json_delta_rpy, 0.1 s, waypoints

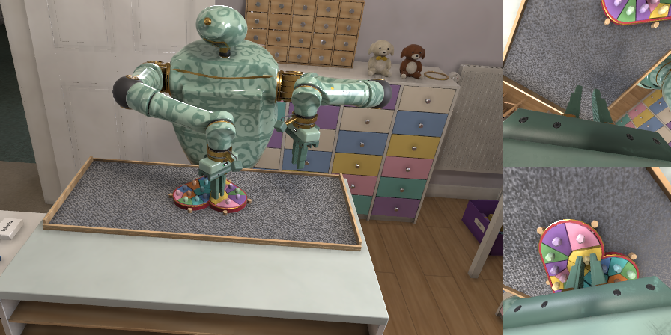R 513 22 42, 0 -1 -100, 78 -62 1, 13. L 462 248 134, 0 0 -100, -91 -41 0, 20. Base. Camera 1533 108 734, -86 1 -51, -3 100 6

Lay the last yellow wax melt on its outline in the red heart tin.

{"right": {"position": {"x": -0.5, "y": 0.1, "z": -3.2}, "rotation": {"roll": 0.2, "pitch": 0.0, "yaw": 0.0}, "grip": 0.08}, "left": {"position": {"x": -0.6, "y": 1.0, "z": 0.0}, "rotation": {"roll": 0.0, "pitch": -0.1, "yaw": 0.0}}, "base": {"forward": 0.0, "left": -0.9, "turn_left": 0.0}}
